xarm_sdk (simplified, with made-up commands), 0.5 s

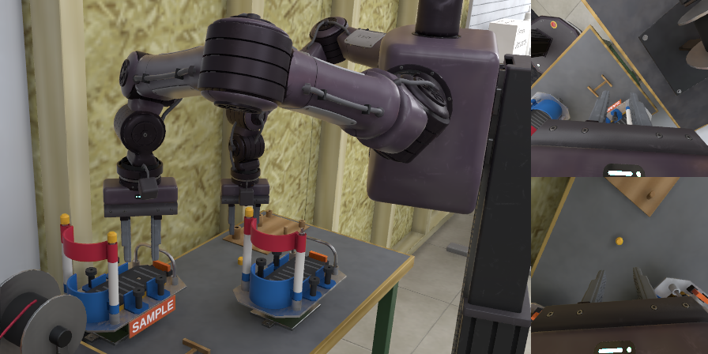R 458 -202 110, -1 0 -100, -91 -42 1, 44. L 465 299 278, 0 -1 -100, 87 50 0, 32. Base. Camera 19 1149 760, 26 -90 -34, -95 -30 5
right.set_servo_cartesian([458.4, -202.2, 110.1, 179.6, -0.1, -64.9])
right.set_gripper_position(337)
left.set_servo_cartesian([465.2, 299.0, 277.8, -179.8, 0.3, 120.1])
left.set_gripper_position(246)
base.move(0.0, 0.0, 0.0)

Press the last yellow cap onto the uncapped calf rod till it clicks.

right.set_servo_cartesian([471.7, -237.8, 45.5, 180.1, -0.4, -74.2])
left.set_servo_cartesian([465.2, 298.8, 277.4, -179.7, 0.3, 120.1])
base.move(-0.1, -0.1, 0.0)
